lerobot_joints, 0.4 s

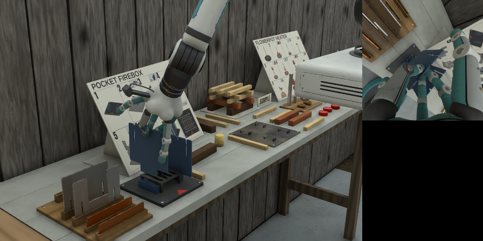R joints -51 39 115 96 -24 36, 493 367 182, 54 2 -84, 5 -100 1, 0, tips 0 -7 146, 89 -29 145, 6 6 147, -6 6 147, -89 -29 145. Torso joints 867. Base. Camera -364 1114 596, 67 -67 -32, -71 -70 -1
{"j1.pos": -50.6, "j2.pos": 39.4, "j3.pos": 114.7, "j4.pos": 96.0, "j5.pos": -24.2, "j6.pos": 36.0, "grip.pos": 0, "thumb_x.pos": 0.0, "thumb_y.pos": -7.4, "thumb_z.pos": 146.2, "index_x.pos": 89.1, "index_y.pos": -28.6, "index_z.pos": 145.3, "middle_x.pos": 5.5, "middle_y.pos": 5.5, "middle_z.pos": 146.7, "ring_x.pos": -5.7, "ring_y.pos": 5.8, "ring_z.pos": 147.1, "little_x.pos": -89.4, "little_y.pos": -29.1, "little_z.pos": 145.3, "t1.pos": 866.6, "forward.pos": 0.0, "left.pos": 0.0, "turn_left.pos": 0.0}

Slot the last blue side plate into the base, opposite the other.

{"j1.pos": -50.6, "j2.pos": 41.1, "j3.pos": 114.3, "j4.pos": 93.1, "j5.pos": -24.1, "j6.pos": 39.0, "grip.pos": 8, "thumb_x.pos": 0.0, "thumb_y.pos": 13.8, "thumb_z.pos": 130.8, "index_x.pos": 89.1, "index_y.pos": -28.5, "index_z.pos": 145.4, "middle_x.pos": -7.8, "middle_y.pos": -13.0, "middle_z.pos": 130.9, "ring_x.pos": 8.7, "ring_y.pos": -11.7, "ring_z.pos": 131.4, "little_x.pos": -89.2, "little_y.pos": -29.2, "little_z.pos": 145.3, "t1.pos": 866.7, "forward.pos": 0.0, "left.pos": -0.1, "turn_left.pos": 0.0}
